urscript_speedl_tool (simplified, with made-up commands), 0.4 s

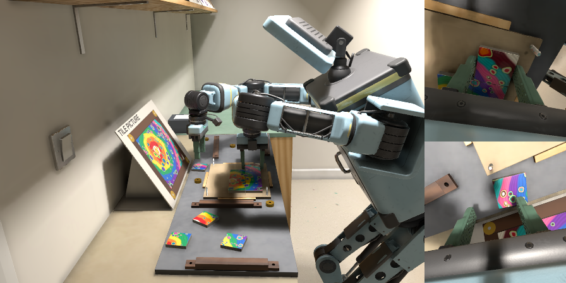R -72 487 1272, 0 100 0, -25 0 -97, 63. L 125 521 1198, 0 100 1, 100 0 -8, 58. Base. Camera 558, -2 33 94, 100 5 0

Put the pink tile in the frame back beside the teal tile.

right: speedl(in_tool([0.000, 0.000, 0.000, 0.00, 0.00, 0.00]), a=5)
right: rq_move(108)
left: speedl(in_tool([-0.035, -0.017, -0.067, 0.00, 0.00, -0.11]), a=5)
left: rq_move(109)
set_base([0.000, 0.000, 0.000])
